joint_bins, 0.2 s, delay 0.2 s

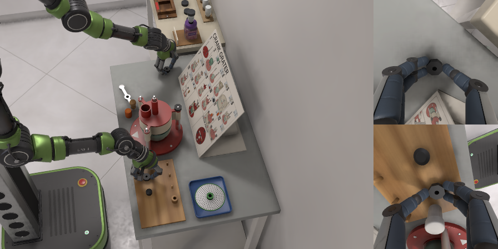R joints -8 -7 81 -25 -38 -141, 456 -198 27, 0 0 -100, -96 28 -1, 23, tips 0 -20 145, 12 21 146, -12 20 146. L joints 8 28 31 -34 -24 -132, 626 324 18, 0 0 -100, 87 49 0, 24, tips 0 20 146, 12 -21 147, -12 -21 146. Torso joints 800. Base. Camera 407 -1062 1570, 13 56 -82, 98 -20 2

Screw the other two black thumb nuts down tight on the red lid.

128 127 130 129 127 127 13 128 128 128 128 128 128 128 128 128 128 126 134 132 125 124 11 128 126 127 128 130 127 128 130 127 128 128 128 128
